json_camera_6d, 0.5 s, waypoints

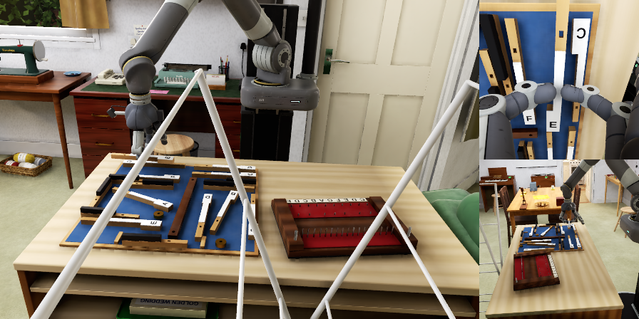R -295 -15 1215, -3 89 46, 9 -46 88, 5, tips 0 -16 158, 30 108 170, 0 12 160, -30 108 170. Base. Camera 570, 3 -91 -42
{"arm": {"position": [-0.295, -0.015, 1.215], "rotation": [-0.995, -0.068, 0.071, 0.095, -0.458, 0.884], "gripper": 0.005, "thumb": [0.000, -0.016, 0.158], "index": [0.030, 0.108, 0.170], "middle": [0.000, 0.012, 0.160], "ring": [-0.030, 0.108, 0.170]}, "base": [0.000, 0.000, 0.000]}

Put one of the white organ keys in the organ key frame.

{"arm": {"position": [-0.293, -0.022, 1.211], "rotation": [-0.994, -0.073, 0.079, 0.103, -0.457, 0.883], "gripper": 0.000, "thumb": [0.000, -0.011, 0.155], "index": [0.030, 0.123, 0.159], "middle": [0.000, 0.004, 0.155], "ring": [-0.030, 0.123, 0.159]}, "base": [0.000, 0.000, 0.000]}
